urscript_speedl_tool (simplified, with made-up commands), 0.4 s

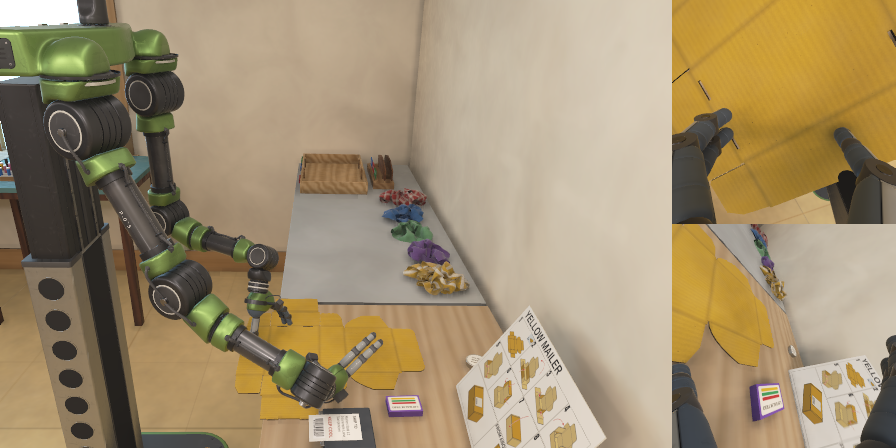R 79 800 1011, 60 14 79, 42 -89 -16, 126, tips 0 -103 127, 12 102 129, -12 102 129. L -163 887 1253, 31 95 2, -54 20 -82, 112, tips 0 65 146, 12 -64 146, -12 -64 146. Base. Camera 1739, 1 39 92, 100 -3 0

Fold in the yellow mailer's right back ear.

right: speedl(in_tool([0.057, 0.000, 0.038, 0.00, 0.01, 0.01]), a=5)
right: rq_move(0)
right: set_thumb([0.000, 0.000, 0.000])
right: set_index([0.000, 0.000, 0.000])
right: set_middle([0.000, 0.000, 0.000])
left: speedl(in_tool([-0.002, 0.001, 0.028, 0.00, 0.00, 0.00]), a=5)
left: rq_move(28)
left: set_thumb([0.000, 0.000, 0.000])
left: set_index([0.000, 0.000, 0.000])
left: set_middle([0.000, 0.000, 0.000])
set_base([0.000, 0.000, 0.000])
